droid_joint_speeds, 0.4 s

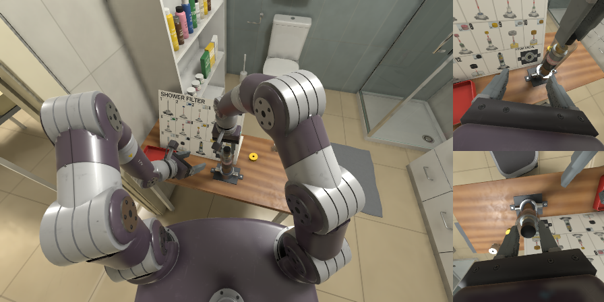R joints -27 25 17 94 -1 43 38, 427 -2 220, 0 -1 -100, 19 98 -1, 41. L joints 15 6 52 122 124 52 0, 394 128 186, 60 -51 -61, -65 -76 0, 78. Torso joints 736. Base. Head 0 56. Camera 13 1 820, 56 0 -83, 0 -100 0

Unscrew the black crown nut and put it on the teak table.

[0.00, 0.00, 0.01, -0.02, 0.00, 0.02, 2.23, 0.57, 0.00, 0.00, 0.00, 0.00, 0.00, 0.00, 0.00, 0.17, 0.000, 0.000, 0.000, 0.000, 0.00, 0.00]
